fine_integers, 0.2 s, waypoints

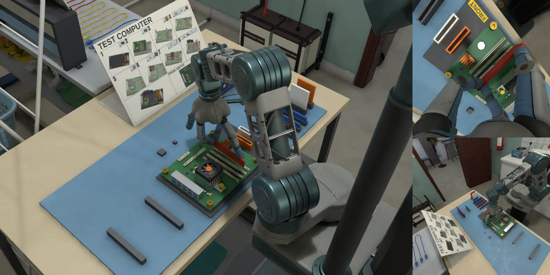R 430 10 107, -10 0 -100, 0 100 0, 0, tips 0 -8 156, 99 0 156, 0 9 157, -97 0 156. Base. Camera -167 724 1070, 46 -52 -72, -75 -66 1
43043,977,10701,-5,-30455,45,0,0,-849,15597,9865,0,15564,0,940,15656,-9735,0,15582,0,0,0

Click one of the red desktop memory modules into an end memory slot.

43196,3518,9301,-3,-30483,-10,0,0,1735,13703,9853,0,15572,0,-2991,12305,-9784,0,15545,29,2,4
